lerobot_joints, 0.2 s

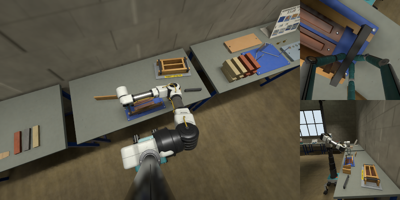R joints 59 18 -85 114 61 -95 -1, 425 79 90, 0 4 -100, -6 100 4, 18, tips 0 -17 201, 10 10 202, -10 11 202. Torso joints 519. Base. Camera 30 -20 1156, 34 -10 -93, -28 -96 0
{"j1.pos": 59.3, "j2.pos": 17.7, "j3.pos": -85.4, "j4.pos": 113.5, "j5.pos": 61.0, "j6.pos": -94.7, "j7.pos": -0.6, "grip.pos": 10, "thumb_x.pos": 0.0, "thumb_y.pos": -17.2, "thumb_z.pos": 201.1, "index_x.pos": 9.7, "index_y.pos": 10.4, "index_z.pos": 201.8, "middle_x.pos": -9.8, "middle_y.pos": 10.5, "middle_z.pos": 202.0, "t1.pos": 518.8, "forward.pos": 0.0, "left.pos": 0.0, "turn_left.pos": 0.0}

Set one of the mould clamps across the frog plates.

{"j1.pos": 58.8, "j2.pos": 17.7, "j3.pos": -85.9, "j4.pos": 112.9, "j5.pos": 60.2, "j6.pos": -94.0, "j7.pos": -1.0, "grip.pos": 1, "thumb_x.pos": 0.0, "thumb_y.pos": -0.5, "thumb_z.pos": 195.7, "index_x.pos": 9.8, "index_y.pos": 1.6, "index_z.pos": 200.3, "middle_x.pos": -9.3, "middle_y.pos": 1.1, "middle_z.pos": 200.6, "t1.pos": 518.9, "forward.pos": 0.0, "left.pos": -0.2, "turn_left.pos": 0.0}
